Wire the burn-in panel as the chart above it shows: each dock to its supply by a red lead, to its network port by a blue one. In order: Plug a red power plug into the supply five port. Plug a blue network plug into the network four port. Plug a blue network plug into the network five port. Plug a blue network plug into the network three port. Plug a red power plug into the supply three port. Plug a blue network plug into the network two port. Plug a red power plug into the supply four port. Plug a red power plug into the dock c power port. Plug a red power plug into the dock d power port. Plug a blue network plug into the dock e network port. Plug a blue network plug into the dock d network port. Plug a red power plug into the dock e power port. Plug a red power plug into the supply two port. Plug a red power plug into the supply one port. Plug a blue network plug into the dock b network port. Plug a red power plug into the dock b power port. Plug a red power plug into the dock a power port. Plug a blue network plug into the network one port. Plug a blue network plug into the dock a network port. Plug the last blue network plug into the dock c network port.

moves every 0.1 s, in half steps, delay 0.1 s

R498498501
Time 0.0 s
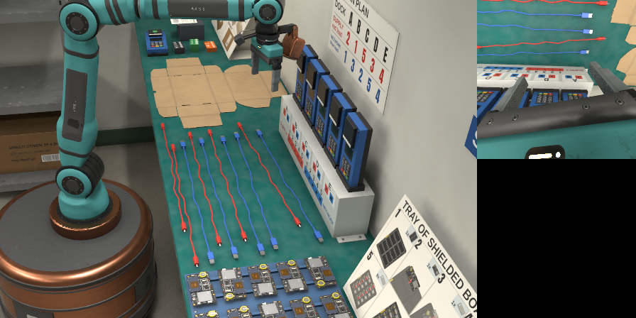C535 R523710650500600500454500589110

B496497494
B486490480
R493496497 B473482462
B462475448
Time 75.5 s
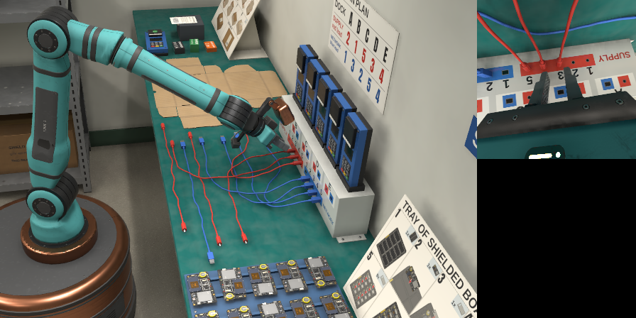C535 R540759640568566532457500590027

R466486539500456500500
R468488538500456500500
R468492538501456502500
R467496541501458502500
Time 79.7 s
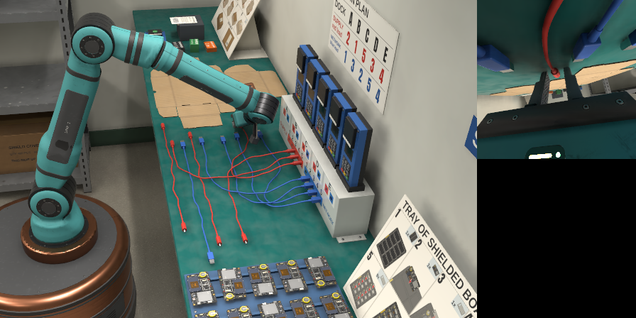C535 R505775696469567568409500458027

hold
hold
hold
hold
hold
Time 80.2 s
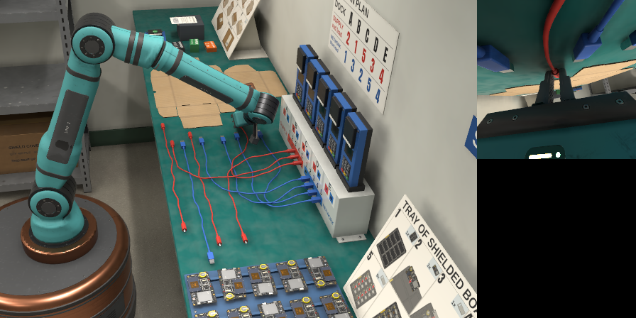C535 R505775696469567568409500458012

R499480496500506500500
R503460491500512500500
R508436480500524500500
R513424470501532497500
R519422459501540497500
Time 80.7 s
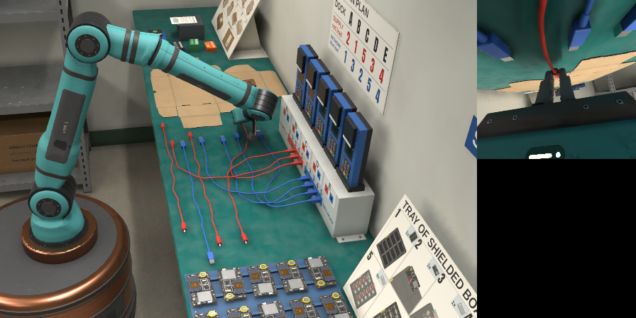C535 R506769694473567570406499465012

R522426454502544499500
R525432450500546500500
R525434450500546500500
R525434450499546498500
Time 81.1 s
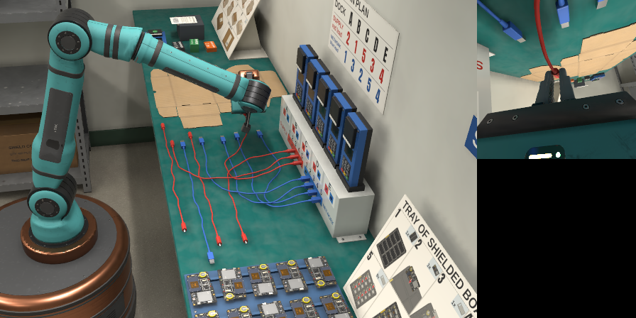C535 R510756686493566575400500491012

R525436450499546498500
R526444445500546500500
R527454439500546500500
R529470431499546498500
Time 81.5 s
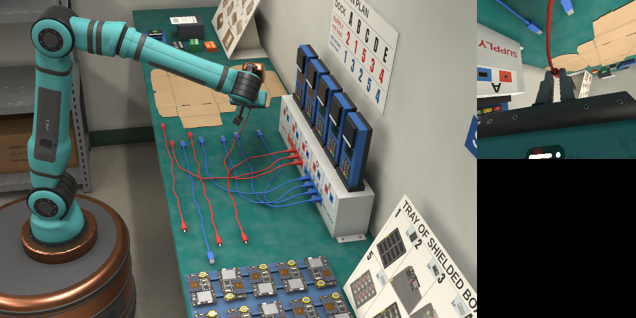C535 R515745676514567573402499520012

R529482428499546498500
R530492423499546498500
R531496420499546498500
R533498419499546498500
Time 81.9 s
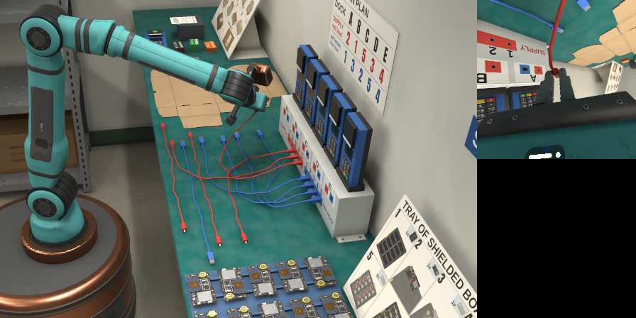C535 R521741663535566566412499547012

R531498420499546498500
R531498420499546498500
R533500419499546498500
R534504418499546498500
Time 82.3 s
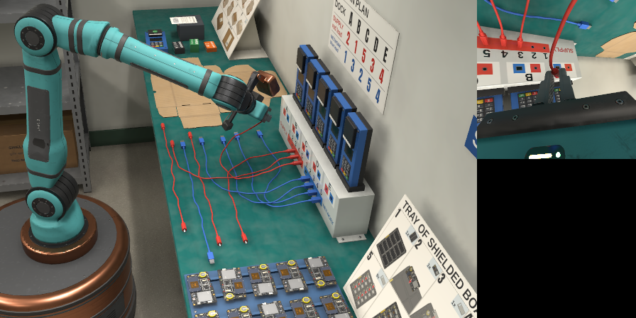C535 R527741648552566554429499570012

R539510417498546501500
R544518418498546501500
R549526422497546499500
R550532441499542498500
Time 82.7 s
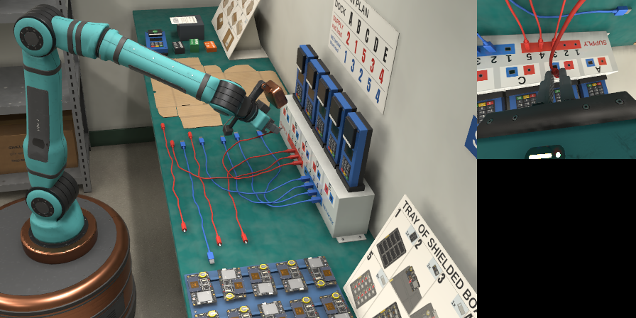C535 R534743633565566537452499588012

R545532463499536498500
R536532486499528498500
R525526498497520499500
R512514504497512499500
